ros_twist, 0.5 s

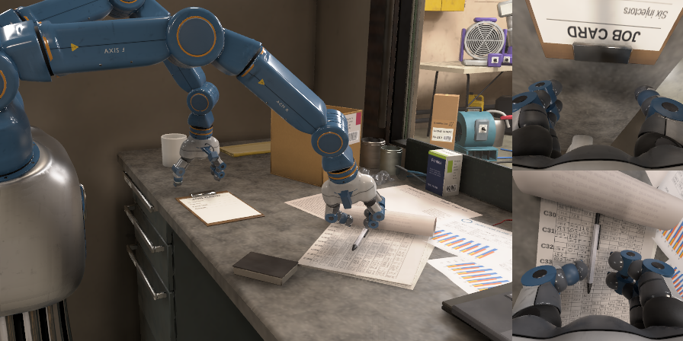R 708 -229 58, 44 12 -89, 71 -65 26, 22, tips 0 -23 108, 15 21 110, -15 21 110. L 515 240 50, -1 21 -98, -98 -17 -3, 93, tips 0 59 117, 15 -53 117, -15 -61 118. Camera 65 -1131 464, 40 88 -27, 91 -41 1

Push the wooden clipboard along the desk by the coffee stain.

right_twist: {linear: {x: 0.000, y: 0.000, z: 0.000}, angular: {x: 0.00, y: 0.00, z: 0.00}}
right_gripper: {position: 0.022}
right_thumb: {thumb_x: 0.000, thumb_y: 0.000, thumb_z: 0.000}
right_index: {index_x: 0.000, index_y: 0.000, index_z: 0.000}
right_middle: {middle_x: 0.000, middle_y: 0.000, middle_z: 0.000}
left_twist: {linear: {x: 0.001, y: 0.000, z: -0.017}, angular: {x: 0.00, y: 0.00, z: 0.00}}
left_gripper: {position: 0.085}
left_thumb: {thumb_x: 0.000, thumb_y: -0.001, thumb_z: -0.002}
left_index: {index_x: 0.000, index_y: -0.006, index_z: 0.002}
left_middle: {middle_x: 0.000, middle_y: 0.003, middle_z: -0.001}
